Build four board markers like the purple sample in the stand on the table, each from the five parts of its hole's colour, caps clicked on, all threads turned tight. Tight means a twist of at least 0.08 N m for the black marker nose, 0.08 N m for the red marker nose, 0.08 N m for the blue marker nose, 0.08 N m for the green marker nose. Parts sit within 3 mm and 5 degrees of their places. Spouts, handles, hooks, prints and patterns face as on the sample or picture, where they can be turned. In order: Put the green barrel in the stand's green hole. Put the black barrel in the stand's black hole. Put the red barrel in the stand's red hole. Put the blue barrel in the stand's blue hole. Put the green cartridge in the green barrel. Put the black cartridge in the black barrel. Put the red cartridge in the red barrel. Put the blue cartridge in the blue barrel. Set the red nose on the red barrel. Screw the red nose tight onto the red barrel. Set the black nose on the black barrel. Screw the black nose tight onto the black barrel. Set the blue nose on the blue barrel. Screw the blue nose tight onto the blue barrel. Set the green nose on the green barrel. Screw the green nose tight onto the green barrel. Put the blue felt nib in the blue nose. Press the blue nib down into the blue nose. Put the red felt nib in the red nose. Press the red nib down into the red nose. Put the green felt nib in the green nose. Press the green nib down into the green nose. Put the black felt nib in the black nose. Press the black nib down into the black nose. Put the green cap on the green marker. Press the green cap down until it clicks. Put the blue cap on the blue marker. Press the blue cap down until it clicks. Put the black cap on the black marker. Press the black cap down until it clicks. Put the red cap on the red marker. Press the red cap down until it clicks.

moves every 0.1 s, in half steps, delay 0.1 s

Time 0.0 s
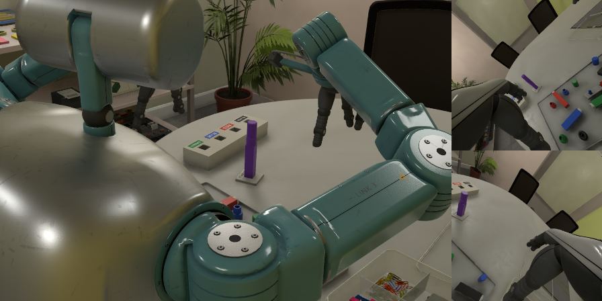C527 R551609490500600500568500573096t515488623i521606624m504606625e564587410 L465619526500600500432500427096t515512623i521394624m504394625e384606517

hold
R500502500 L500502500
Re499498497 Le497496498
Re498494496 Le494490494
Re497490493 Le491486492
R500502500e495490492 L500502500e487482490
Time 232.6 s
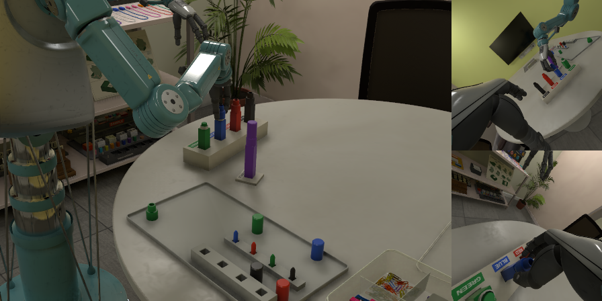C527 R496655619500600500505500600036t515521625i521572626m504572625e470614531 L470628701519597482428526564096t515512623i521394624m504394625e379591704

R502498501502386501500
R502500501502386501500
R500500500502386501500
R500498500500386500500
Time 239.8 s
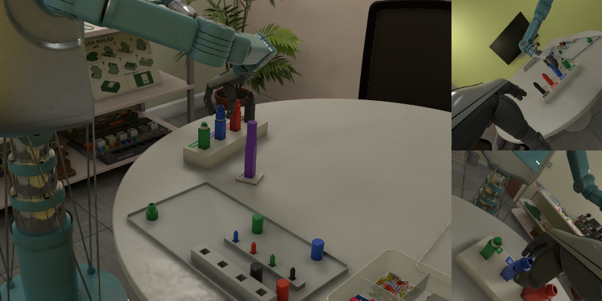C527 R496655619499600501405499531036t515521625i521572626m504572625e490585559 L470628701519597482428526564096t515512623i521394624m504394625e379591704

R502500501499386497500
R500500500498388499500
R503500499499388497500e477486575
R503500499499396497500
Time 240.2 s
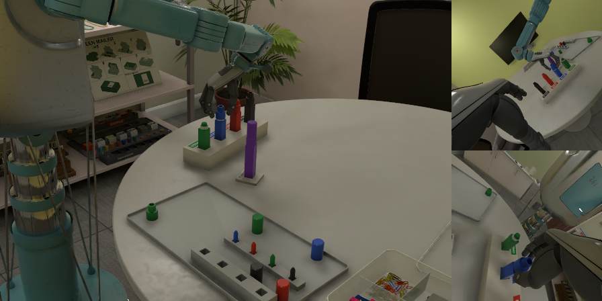C527 R496655619499600501418499443036t515521625i521572626m504572626e485584578 L470628701519597482428526564096t515512623i521394624m504394625e379590704

R502500501499416497500
R502502501499444497500
R500502500499472497500
hold
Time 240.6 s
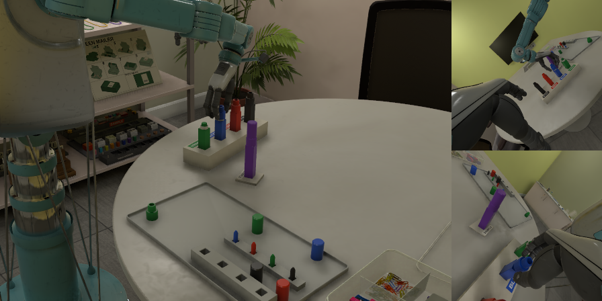C527 R497655619499600500450500414036t515521625i521572626m504572625e484582582 L470628701519597482428526564096t515512623i521394624m504394625e379590704

R501500498500500500500
hold
hold
R500500500500504500500t500507500i500493500m501494500
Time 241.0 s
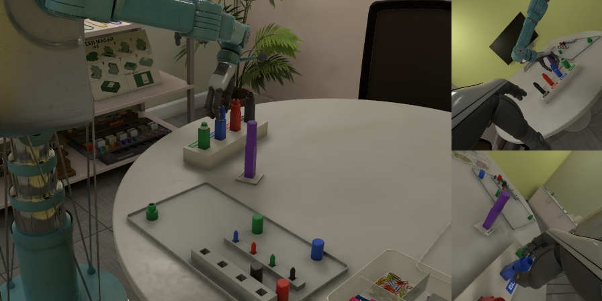C527 R497655619499600500451500413036t515521625i521572626m504572625e484582582 L470628701519597482428526564096t515512623i521394624m504394625e379590704

R500500500500510500500
R500500500500522500500t500507500i500493500m500494500
R500500500500536500500t500506500i500493500m500494500
R500500500500558500500t501500500i500498500m500494500
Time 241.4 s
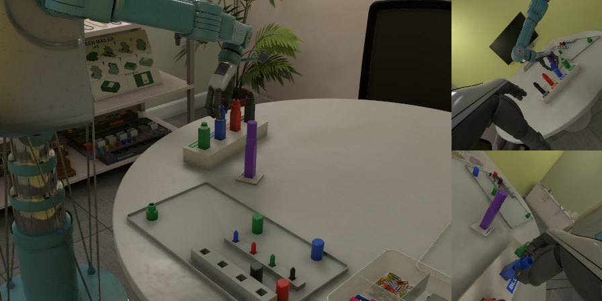C527 R497655619500600500441500419023t514527625i521566626m504566626e484583581 L470628701519597482428526564096t515512623i521394624m504394625e379590704

R498502499500578500500i500499499m500497500e511506474
R500502500500596500500t501508498i499493498m500499499
R500502500500604500500t501515496i499490497m500498498
R498500499499606502500t502519495i499488497m500496498e524508411
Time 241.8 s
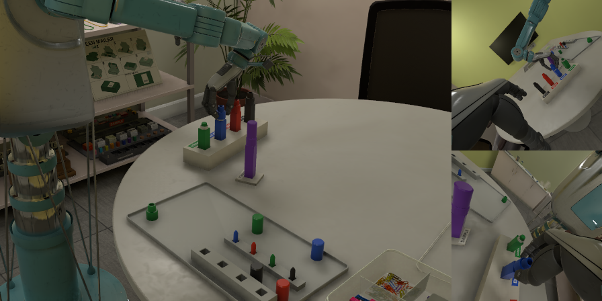C527 R497655619500600500405500467022t514527625i521564626m504563626e488585571 L470628701519597482428526564096t515512623i521394624m504394625e379590704

R498500499499608502500
R500500500500608500500
R500500500500608500500t502516495e508494388
R498500499502608501500i499488496
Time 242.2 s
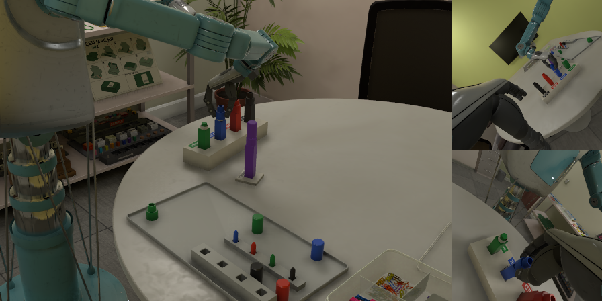C527 R497655619500600499410500545020t514529625i521564626m504563625e491585549 L470628701519597482428526564096t515512623i521394624m504394625e379591704

R497500501502606501500
R500500500501594498500
R500500500501580498500e496476449
R499500502500572500500
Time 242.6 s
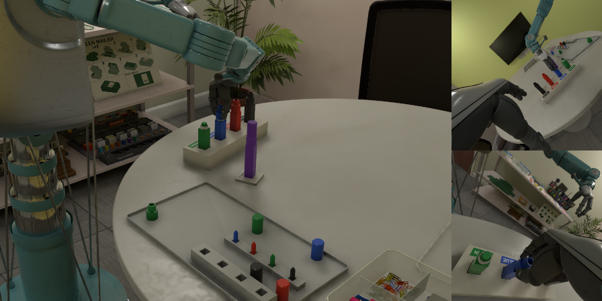C527 R496655619500600499463501593020t514529624i521563626m504563625e490581533 L470628701519597482428526564096t515512623i521394624m504394625e379590704

R497500501500568500500
R497500501502566501500
R497500501502566501500
R500500500500574500500
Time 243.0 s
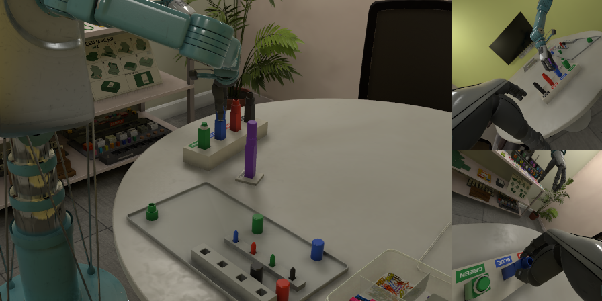C527 R496655619500600500512500599020t514528624i521563626m504563625e489581528 L470628701519597482428526564096t515512623i521394624m504394625e379590704

R502500501498582499500
R503500502500590500500
R503500502500598500500
R502500501500606500500
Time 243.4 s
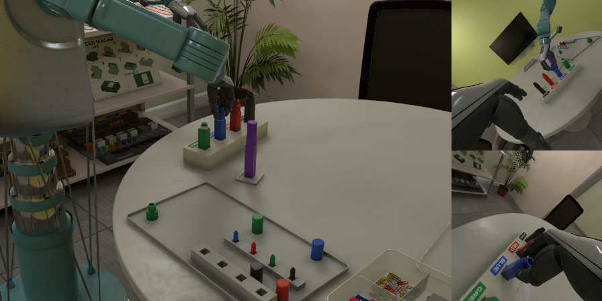C527 R496655620499600500567501575020t514528624i521563626m504563625e486590531 L470628701519597482428526564096t515512623i521394624m504394625e379590704

R502500501498610499500
R502500501498606499500e487548586
R500500500498588499500
R500500500497564501500
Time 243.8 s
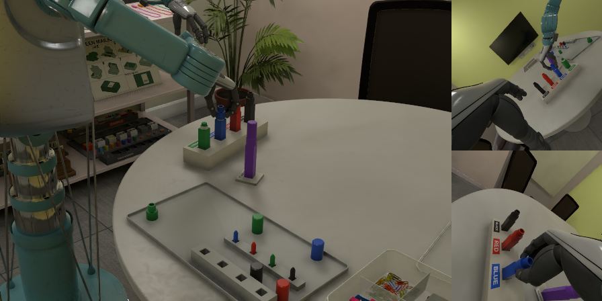C527 R497655620500600501600500508020t514528624i521563626m504563625e484600547 L470628701519597482428526564096t515512623i521394624m504394625e379590704

R498500499497534501500
hold
hold
R500502500500496500500t503514496i499489497
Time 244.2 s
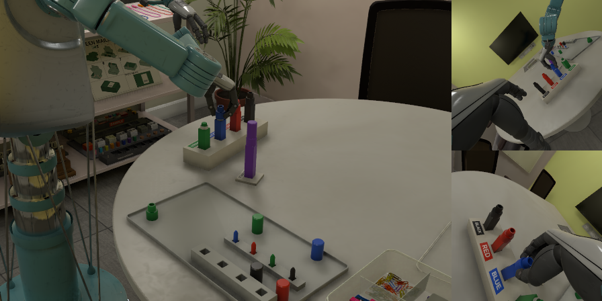C527 R497655620500600500599500486020t514528624i521563626m504563625e482602551 L470628701519597482428526564096t515512623i521394624m504394625e379590704

R500502500500492500500t501507499i500495499m500498499
R498500499499486502500t499500500i500501500m500501500
R500500500499476502500t500499500
R500500500500454500500t500499500i500502500m500502500
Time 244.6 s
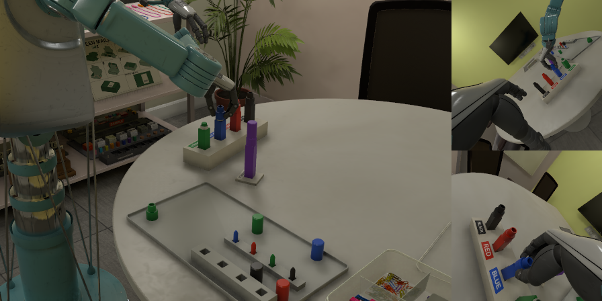C527 R496655620499600500600501494023t514527625i521565626m504564625e483601548 L470628701519597482428526564096t515512623i521394624m504394625e379590704

R500500500500434500500t500498500i500502500m500502500e517466445
R498500499500412500500t500496500i500504500m500504500
R498498499502398501500t500494500i500507500m500507500
R498498499502392501500t501496500i500505499
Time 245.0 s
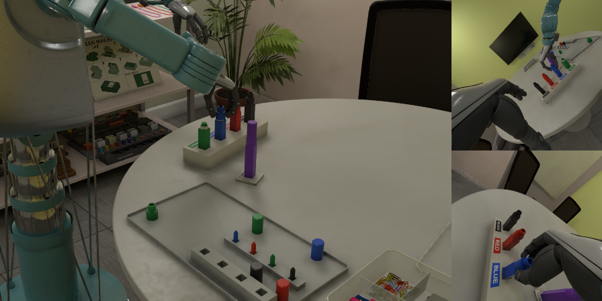C527 R496656620500600499589501546029t514524625i521568626m504568625e486593534 L470628701519597482428526564096t515512623i521394624m504394625e379591704

R498500499502392501500m500503500e510444450
R501500498502406501500t501500500
R503498499502422501500e515450495
R500500500502430501500
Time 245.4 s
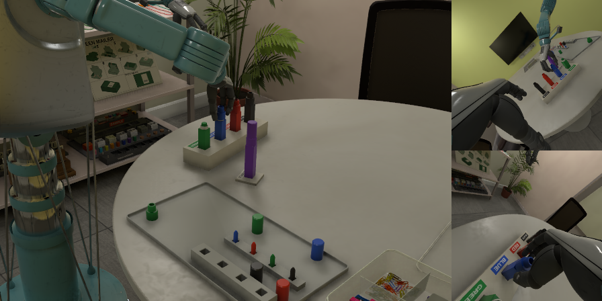C527 R496656619500600499535501594036t515521625i521572625m504572625e488582528 L470628701519597482428526564096t515512623i521394624m504394625e379591704

R503498499502434501500
R503500499500438500500
R502500501500440500500
R498500499500434500500
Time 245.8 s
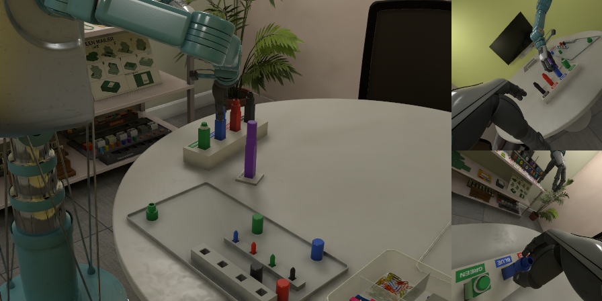C527 R497656619500600500489500599036t515521625i521572625m504572625e490578532 L470628701519597482428526564096t515512623i521394624m504394625e379591704

R498500499500422500500e506514541
R497500501502412501500
R501498503502402501500
R500500500500394500500
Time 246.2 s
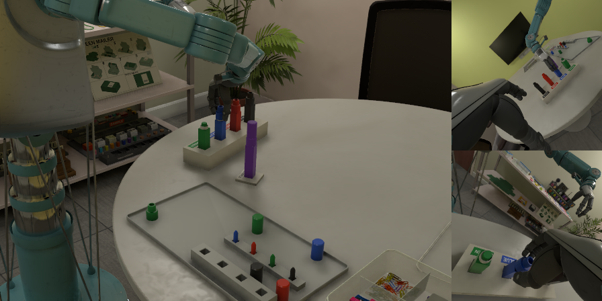C527 R497656619500600500429500570036t515521625i521572625m504572625e491582543 L470628701519597483428526564096t515512623i521394624m504394625e379591704

R500500500500390500500e496506610
R500500500500388500500
R502500501499388497500
R500502500499388497500
